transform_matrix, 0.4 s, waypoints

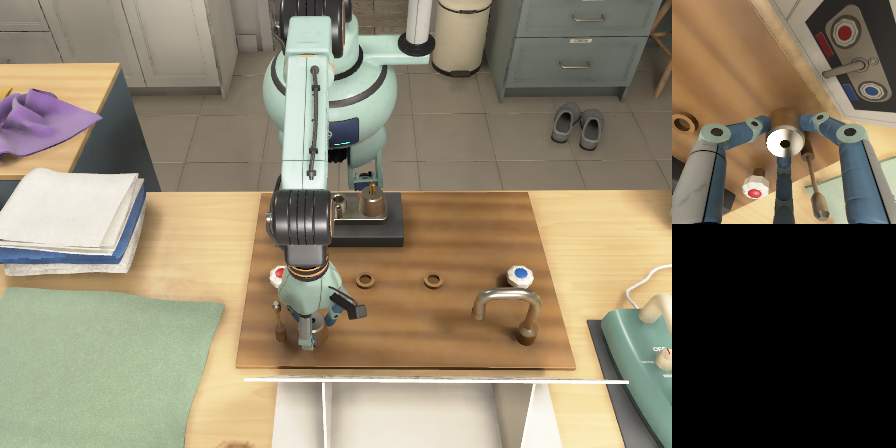R 664 -2 908, -1 0 -100, 37 -93 0, 39, tips 0 -26 146, 24 14 146, -25 14 146. Base. Camera 1221 68 1738, -68 -3 -73, -2 100 -3
matrix: 0.928 0.372 -0.012 0.664 0.372 -0.928 0.000 -0.002 -0.012 -0.004 -1.000 0.908; gripper: 0.039; thumb: 0.000 -0.026 0.146; index: 0.024 0.014 0.146; middle: -0.025 0.014 0.146
base: 0.000 0.000 0.000

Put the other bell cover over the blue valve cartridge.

matrix: 0.912 0.410 -0.014 0.629 0.409 -0.912 -0.008 -0.006 -0.017 0.001 -1.000 0.980; gripper: 0.024; thumb: 0.000 -0.005 0.137; index: -0.001 0.001 0.133; middle: 0.000 -0.001 0.133
